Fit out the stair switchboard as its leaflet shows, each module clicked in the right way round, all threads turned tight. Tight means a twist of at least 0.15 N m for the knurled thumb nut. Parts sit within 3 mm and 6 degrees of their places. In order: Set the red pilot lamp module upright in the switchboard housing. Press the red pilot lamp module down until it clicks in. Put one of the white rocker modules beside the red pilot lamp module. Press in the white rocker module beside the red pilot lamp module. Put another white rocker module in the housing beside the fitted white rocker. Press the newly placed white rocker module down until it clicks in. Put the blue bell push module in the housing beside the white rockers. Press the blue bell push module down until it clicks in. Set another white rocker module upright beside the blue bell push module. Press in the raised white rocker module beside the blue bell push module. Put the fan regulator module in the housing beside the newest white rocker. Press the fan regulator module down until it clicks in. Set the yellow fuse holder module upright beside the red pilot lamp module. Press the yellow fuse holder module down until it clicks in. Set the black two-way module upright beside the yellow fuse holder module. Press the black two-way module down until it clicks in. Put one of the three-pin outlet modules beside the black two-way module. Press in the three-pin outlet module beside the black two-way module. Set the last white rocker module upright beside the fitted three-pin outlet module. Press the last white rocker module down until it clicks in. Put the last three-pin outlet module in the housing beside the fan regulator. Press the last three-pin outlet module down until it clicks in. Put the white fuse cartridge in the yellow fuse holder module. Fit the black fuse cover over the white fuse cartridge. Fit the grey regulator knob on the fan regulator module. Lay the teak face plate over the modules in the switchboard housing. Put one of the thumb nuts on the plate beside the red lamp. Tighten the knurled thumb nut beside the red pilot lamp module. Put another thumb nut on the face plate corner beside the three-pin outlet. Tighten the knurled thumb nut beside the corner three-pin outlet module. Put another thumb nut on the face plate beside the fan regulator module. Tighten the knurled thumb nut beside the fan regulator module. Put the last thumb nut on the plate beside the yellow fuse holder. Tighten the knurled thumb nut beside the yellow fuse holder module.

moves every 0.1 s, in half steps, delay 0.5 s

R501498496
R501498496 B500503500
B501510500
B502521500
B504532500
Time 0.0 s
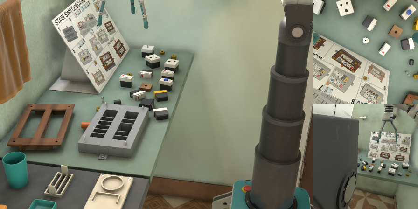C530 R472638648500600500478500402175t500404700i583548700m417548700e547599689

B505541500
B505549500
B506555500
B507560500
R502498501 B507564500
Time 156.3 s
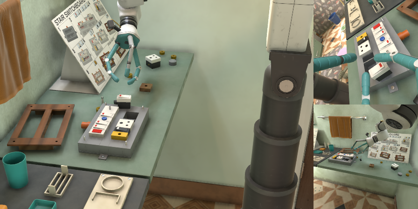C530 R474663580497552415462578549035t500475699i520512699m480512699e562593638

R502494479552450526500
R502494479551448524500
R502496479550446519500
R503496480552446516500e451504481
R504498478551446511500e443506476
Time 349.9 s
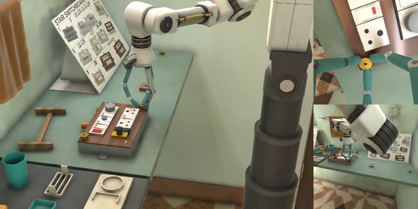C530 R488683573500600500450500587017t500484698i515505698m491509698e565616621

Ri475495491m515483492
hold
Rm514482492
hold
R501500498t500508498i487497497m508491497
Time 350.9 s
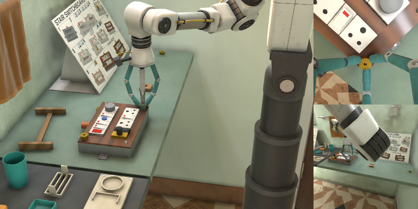C530 R488683573500600501496499600017t500484698i514505698m489508698e567621616

R501498496499394497500m500500499
R503500497499434497500t500501499
R501500496t500502501i496500501m501497501
Rm500497501
Rm497500501
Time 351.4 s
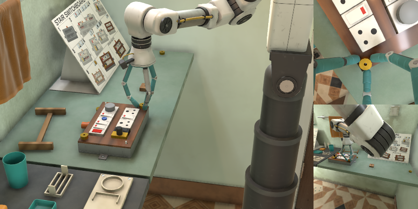C530 R488683572500600501458499591022t500481698i516507699m487510699e565618619

Rt500499500i497500499m501499500
Rt500506498i489495496m510494497
Rt500512496i483491493m517490494
R503498499500504500500t500507498i489494496m510494496
R503498497500512500500t500507498i486493495m512493496
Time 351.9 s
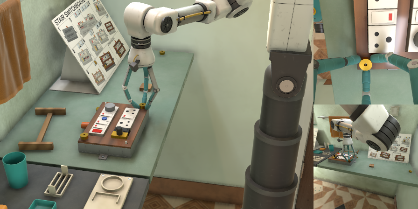C530 R488683572501600500427500569021t500483699i515507700m486509699e563613623

R503498497500518500500t500509497i484492494m514492494
R503498497502522501500t500510497i482491493m515491494
R503498499502524501500t500512496i480490492m517489493
R501498498500524500500t500513496i477489491m519487492
R501498498499524502500t500515495i475489490m520485491
R501498498499524502500m519485491
R501496496500524500500i474491490
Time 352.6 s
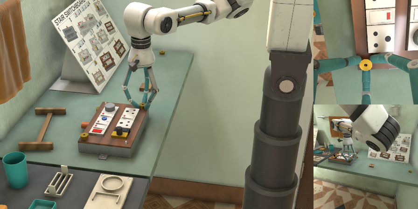C530 R488683572501600500430500572018t500485698i514507699m487508699e563614623

R501496496500524500500i474492490m518484491
R501498498502524501500
R501498498502524501500i473494490m517482491
R501498498500524500500
R501498498500524500500i472495490m516480491
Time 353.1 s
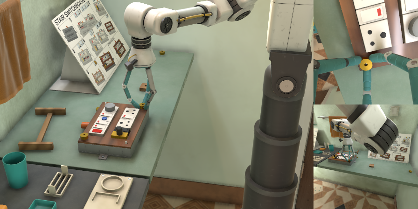C530 R488683572500600500445500583017t500485698i515505699m489509699e565616621

R503498499500522500500
R503498499502522501500i473498490m516478490e504502500
R503498499500524500500
R503498499500524500500i472500490m515477490
R505498498500524500500m515476491
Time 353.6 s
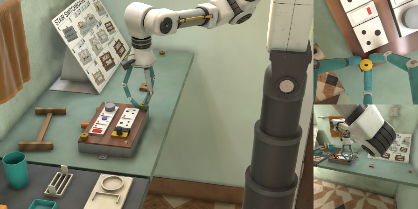C530 R488683572500600500460500592017t500485698i514504699m490511699e565618620

R505498498502524501500i473501491m515475490
R505498498502524501500
R505498498501524498500i472502491m514474490
R505498498501520498500
Rt501515495i471503491m513473490
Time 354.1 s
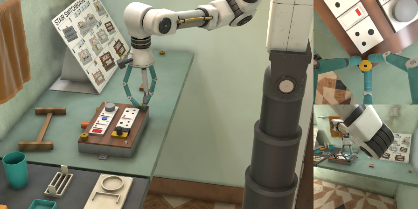C530 R488683572500600500475500597016t500485698i513503699m490511699e566619618

R505498498500506500500
hold
hold
R507496498t501511496i483496494m515486493
R505496498500494500500t500504499i493501498m504493498
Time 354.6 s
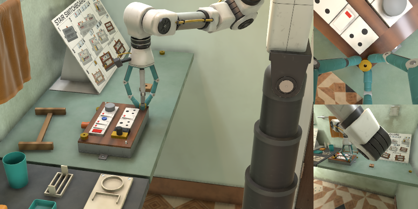C530 R488683572500600500492500600016t500485698i513503699m489511699e567621616

R505496498500458500500t500499500i500501500m499500500
R505496498500416500500t500499500i500502500m498500500
R503496497501386498500t500498500i500501500m497500500
R503498499501382498500t500498500i501501500m498501500e479452543
R501498498500416500500t500497500i501500499m497501500
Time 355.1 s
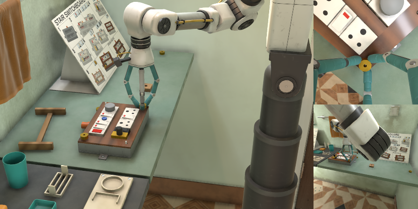C530 R488683572500600500495500600017t500485698i513503699m489511699e567621616

R503500499500456500500t500501501i498502500m501496500
Rt500503501i498502500m502495500
Ri499502500m503496500
Rt500501499i496499499m502498499
Rt500506498i490495497m508495497
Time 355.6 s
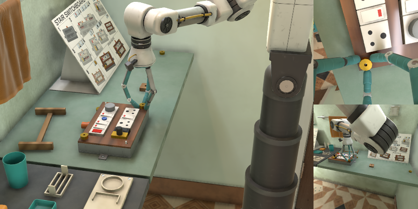C530 R488683572500600501436500577023t500482699i516506700m486512699e564615622

Rt500511496i484491494m514492494
Rt500512496i483491494m514491494
R501498496500508500500t500511496
R501496496500514500500
R501496496500520500500t500510497
R501496498500522500500t500512496i481491493m515489494
R501496498500522500500t500510497i483493494m513489495
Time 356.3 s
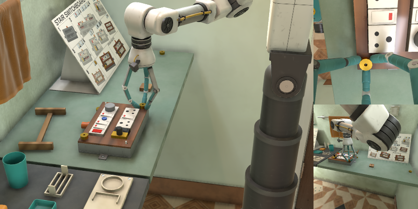C530 R488683572500600501427500569018t500484699i514507699m487508699e563613624

R501496498500522500500i483494494
R503498499500522500500i483495494m513488494
R503498499502522501500
R503498497502522501500
R501496496500522500500
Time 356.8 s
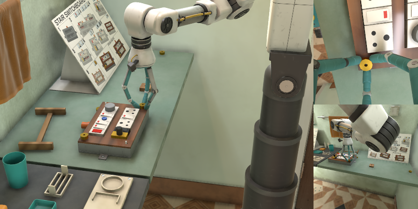C530 R488683572500600500436500577018t500485698i514506699m488509699e564614623

R501496498500522500500t500511496i480493492m514487493
R501498498500522500500t500513495i478493491m516485492
R501498498500522500500t500515495i476492491m518483491
R503496497500522500500i476493491
R503496499500522500500
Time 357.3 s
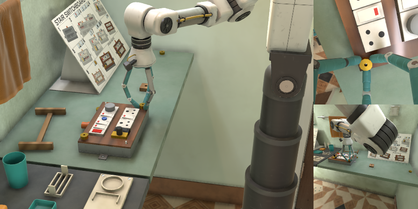C530 R488683572500600501449500586017t500485698i514506699m488509699e564616621

R503496499502520501500i475494491m517482491
R501498498502514501500
Ri474496491m516481491
R501496498500504500500
hold
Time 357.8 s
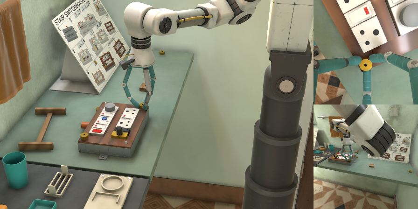C530 R488683572501600500464500593017t500485698i514505699m489509699e565618620

Ri473497491m515480491
hold
hold
Ri473497490m515479491
hold
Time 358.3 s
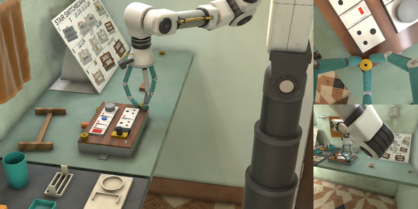C530 R488683572501600501471500596017t500485698i514504699m489509698e566619619

hold
R501494498t500508498i486498496m508490496
R501494498500496500500t500501500i500499500m500501500
R501494498500472500500t500499500i501500500
R501496498500444500500t500499500i501501500m499501500e493472525
R501496498500424500500t500498500i501501500m498501500
R501498496500420500500i502501500
R503498497500444500500t500498499
R503500497500470500500t500501500i496500500m501497500
Rt500503501m502496501
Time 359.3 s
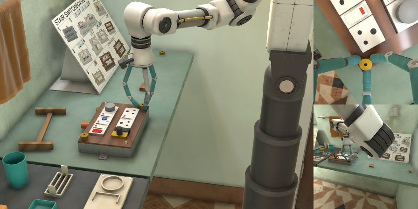C530 R488683572501600500466500594020t500483699i516506699m487510699e565618619

Rt500502501
Rt500499500i500501500m499500500
Rt500505498i491495497m508495496
Rt500513496i482491493m517490493
R501498496500502500500t500518494i476487490m522487490
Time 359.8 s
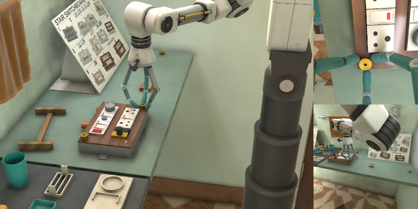C530 R488682572500600501428500570024t500481698i516508699m486510699e563613623

R501498496500508500500t500516494m521487491
R501498496500514500500t500513496i480490492m517488493
R501498498500520500500t500514495i477489490m519486491
R501498498500522500500t500515495i476489490m520485491
R501498498500522500500
R503498499500522500500i476490491m520484491
R503498499500522500500
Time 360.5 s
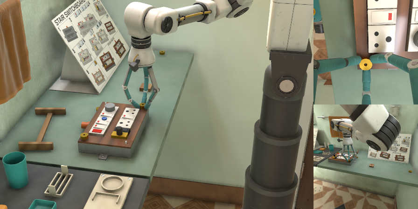C530 R488683572500600500428500569017t500485698i514507699m488508699e563613623

R503498497502522501500
R501498496502522501500i476490490m518482491
R501496496500522500500
R501498498500522500500i475492490m516480491
R503498499500522500500
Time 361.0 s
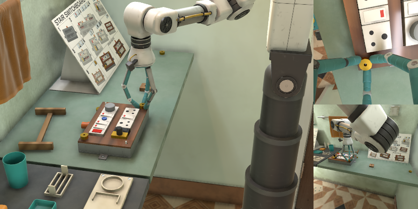C530 R488683572501600500438500579017t500485698i513506699m489509699e564615622

R501498496500522500500e504500501
R501498496500520500500
R501498498500514500500
Ri474494491
hold
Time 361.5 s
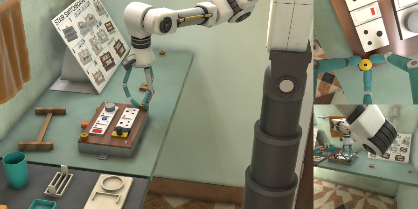C530 R488683572501600500452500588017t500485698i514505699m490510699e565617620

Ri473495491m517481491
hold
hold
R501496496t500508498i486498496m509490496
R501496496502496501500t500499500i500499500m501500500
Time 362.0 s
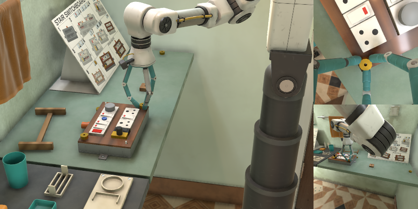C530 R488683572501600500464500593017t500485698i514505699m489509699e565617620

R501496496500476500500i501500500m499500500
R501496498500452500500t500498500i501501500m499500500
R503496499500434500500t500498500i501501500m498500500
R503496499500430500500t500497500i502501500
R501498496500450500500i502501499m498501499
Rt500501501i496500500m502497500
R501500498t500503501i495500500
hold
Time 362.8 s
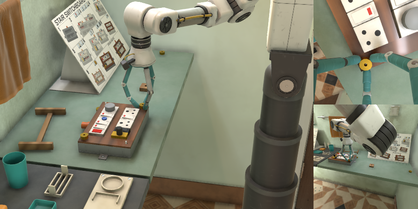C530 R488683572501600500453500588021t500483699i516506700m487510700e564616621

Rt500501500m501499500
Rt500509497i487493495m511493495
Rt500517493i477487490m522487490
Rt500523491i470483486m529483486
R503498497500508500500i470485486
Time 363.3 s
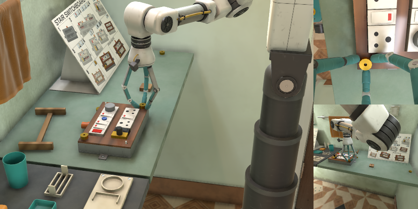C530 R488682572500600500428500569021t500482699i515508700m486509700e563613623

R503498497500516500500t500521492m527482487
R501498496500520500500m526482487
R501498498500522500500m526481487
R503496499500524500500
R503496499500524500500t500513496i477492491m517484492
R503498499502524501500i477494491m516483492
R503498499502522501500t500515495i473493489m519481490
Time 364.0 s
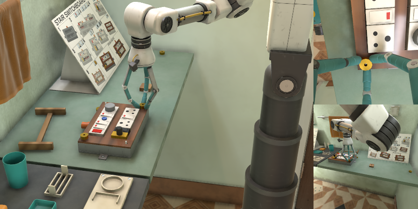C530 R488683572500600500431500573016t500485698i514506699m489509699e563613623

R503498497500522500500t500518494i470491488m521479489
R503498497500524500500t500521492i469487486m523477487
R503498497500524500500
R503498497500524500500m522475487
R503496497500524500500i469488486m521474487
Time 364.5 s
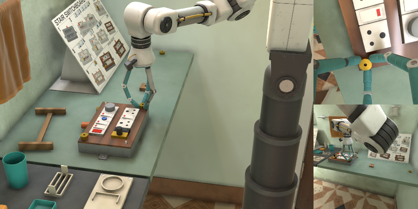C530 R488683572500600500445500583017t500485698i513506699m490510699e564615622

R501498496500524500500
R501498496500524500500i467490486m519473487e503502499
R501496496500524500500
R501496496500524500500i466492486
R501498496502522501500
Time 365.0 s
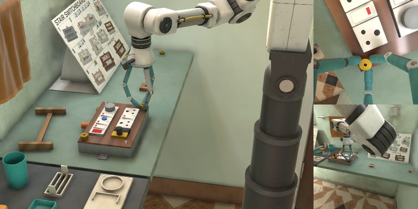C530 R488683572500600500460500592016t500485698i513505699m491511698e565617620

R501498498502516501500i466493486m520473487
hold
Rt501520493i465494486m520472487
hold
Rt501520493i466496486m521471486
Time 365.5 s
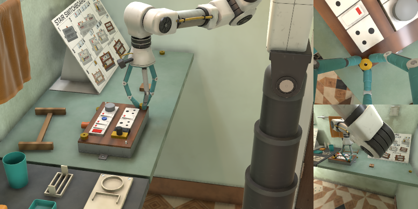C530 R488683572501600500476500597016t500485698i514504699m490510699e566618619

hold
R505498498t500510497i484497494m512487494
R505496498t500500499i500499500m501500500
R505490498t500499500i501500500m499500500
R505482498t500499500i501501500m498500500
